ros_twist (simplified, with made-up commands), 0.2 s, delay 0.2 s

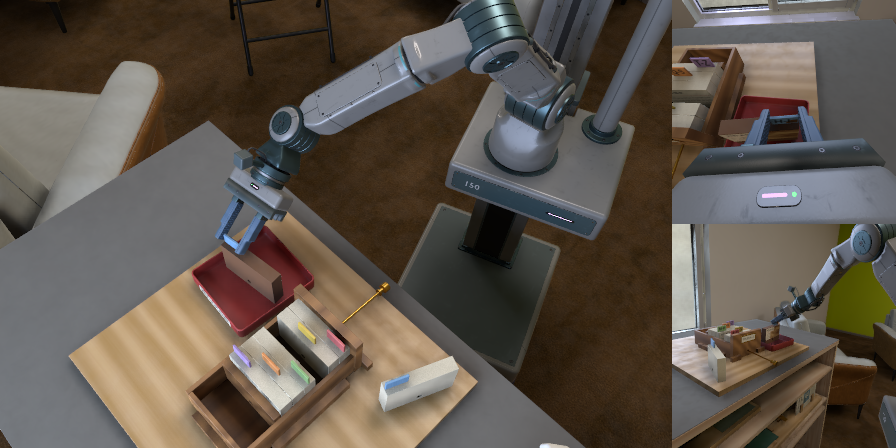R 627 -387 1060, 77 -18 -61, -23 -97 0, 39. Base. Camera 1108 52 1997, -52 -25 -82, -44 90 0

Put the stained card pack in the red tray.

twist: {linear: {x: 0.000, y: 0.000, z: 0.000}, angular: {x: 0.00, y: 0.00, z: 0.00}}
gripper: {position: 0.037}
cmd_vel: {linear: {x: 0.000, y: 0.000}, angular: {z: 0.00}}
